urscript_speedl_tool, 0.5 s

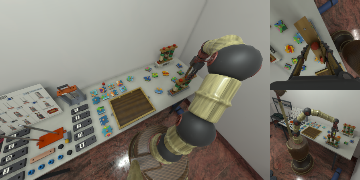R 475 605 556, -1 100 1, -2 1 -100, 42. Base. Head -9 56. Camera 824, 0 83 56, 100 0 0

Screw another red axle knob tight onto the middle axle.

speedl(in_tool([-0.001, -0.001, 0.000, -0.01, 0.01, -1.45]), a=5)
rq_move(209)
set_base([0.000, 0.000, 0.000])
set_head([0.00, 0.00])
